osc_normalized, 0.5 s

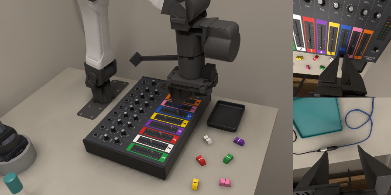R 399 -297 127, -2 4 -100, -2 100 4, 75. L 332 263 85, 0 1 -100, 1 100 1, 10. Camera 585 -233 512, -46 67 -59, 87 48 -13

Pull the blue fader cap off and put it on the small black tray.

[0.000, 0.000, 0.000, 0.000, 0.000, 0.000, -1.00, 0.001, 0.000, 0.094, 0.000, 0.000, 0.000, 0.99]
